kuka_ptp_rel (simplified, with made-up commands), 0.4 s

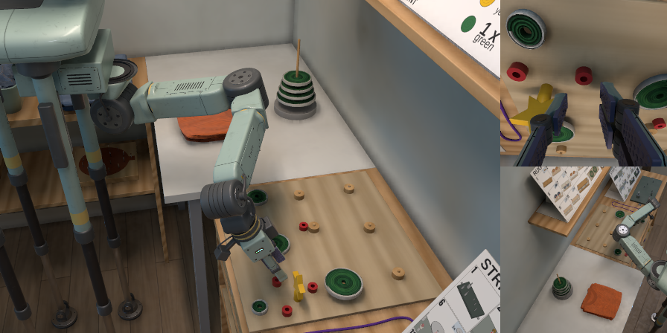R joints 15 105 95 94 99 97 62, 587 -455 866, 44 9 -89, -20 98 0, 36. Torso joints 603. Base. Camera 450 -1233 1728, 8 80 -60, 99 -10 0

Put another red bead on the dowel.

PTP_REL {A1 0.22, A2 -1.60, A3 1.75, A4 0.50, A5 1.56, A6 -1.41, A7 -1.13}
